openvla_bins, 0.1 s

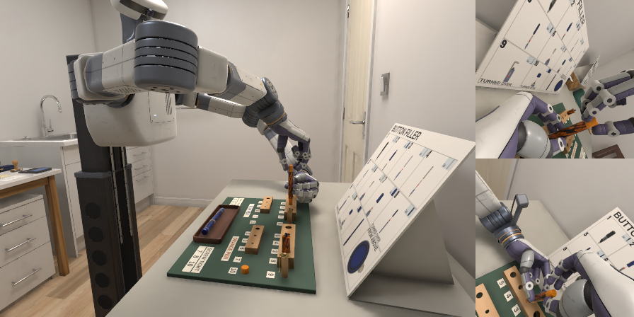R 155 21 783, -1 98 21, 98 -3 22, 18, tips 15 30 124, 24 63 125, 6 63 125, -10 41 66, -21 39 59. L 162 86 799, -72 10 -69, -68 -29 67, 10, tips 15 -32 125, 24 -55 125, 7 -59 125, -10 -43 56, -22 -42 51. Base. Camera 1121, -3 -98 -18

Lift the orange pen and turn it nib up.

129 128 127 129 110 123 47 128 128 128 128 128 128 128 128 128 128 128 128 128 128 128 128 128 128 128 128 128 0 128 128 128 128 128 128 128 128 128 128 128 128 128 128 128 128 128 128
